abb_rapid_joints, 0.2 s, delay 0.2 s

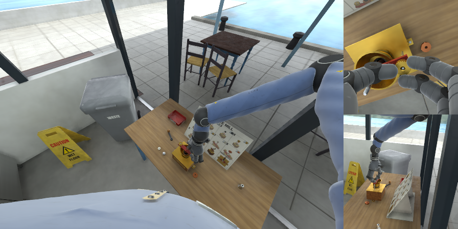R joints 90 17 -124 126 -61 -19 -21, 467 -21 176, -1 1 -100, -82 -58 0, 7, tips 0 -16 158, 15 19 163, -15 7 156. Torso joints 909. Camera 130 20 960, 61 18 -77, 29 -96 0
MoveAbsJ [90.0,17.3,-123.9,126.3,-60.9,-19.4,-21.2], vmax, fine, tool0;
g_MoveTo 6.5;
Set_thumb [0.0,-16.3,158.0];
Set_index [15.2,18.6,162.9];
Set_middle [-15.2,6.9,155.9];
Set_torso [909.4];

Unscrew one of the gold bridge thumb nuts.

MoveAbsJ [88.1,18.7,-121.8,126.2,-63.5,-20.2,16.8], vmax, fine, tool0;
g_MoveTo 0.0;
Set_thumb [0.0,-9.9,154.9];
Set_index [15.2,7.5,157.0];
Set_middle [-15.2,7.8,157.9];
Set_torso [905.2];
